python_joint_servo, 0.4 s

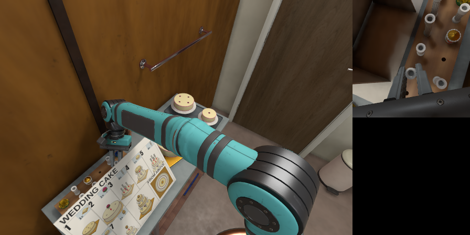R joints 9 18 95 23 87 46, 750 -17 89, -25 43 -87, 87 50 0, 18. Camera 372 173 763, 35 -59 -72, -83 -56 6
arm.servo_j([0.151, 0.318, 1.658, 0.398, 1.515, 0.802])
arm.gripper.move(0.018)

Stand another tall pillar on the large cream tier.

arm.servo_j([0.186, 0.275, 1.594, 0.412, 1.570, 0.827])
arm.gripper.move(0.014)
